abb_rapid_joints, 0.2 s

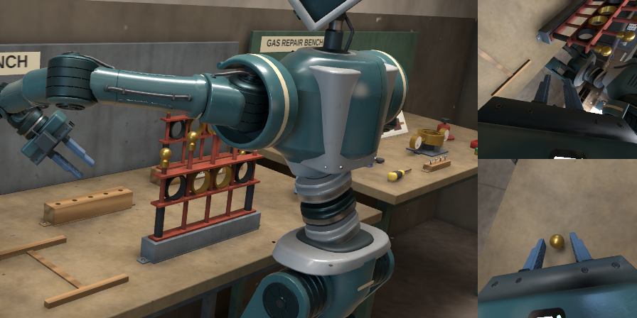R joints 40 62 -57 52 -75 92 -139, 362 -479 37, -28 50 -82, 87 50 0, 48. L joints 100 61 -122 75 -36 100 -34, 387 339 238, -52 -58 -62, -39 -49 78, 26. Torso joints 434. Base. Camera -728 1134 700, 62 -73 -29, -73 -67 12
T_ROB_R: MoveAbsJ [39.6,61.8,-57.2,51.8,-75.0,92.1,-139.2], vmax, fine, tool0;
T_ROB_R: g_MoveTo 47.8;
T_ROB_L: MoveAbsJ [100.4,61.1,-121.6,75.0,-36.2,99.5,-33.9], vmax, fine, tool0;
T_ROB_L: g_MoveTo 26.3;
Set_torso [434.0];
Set_base [0.0,0.0,0.0];

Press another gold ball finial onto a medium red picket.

T_ROB_R: MoveAbsJ [38.7,61.6,-57.2,52.4,-74.9,91.0,-139.0], vmax, fine, tool0;
Set_base [-0.1,-0.2,0.0];
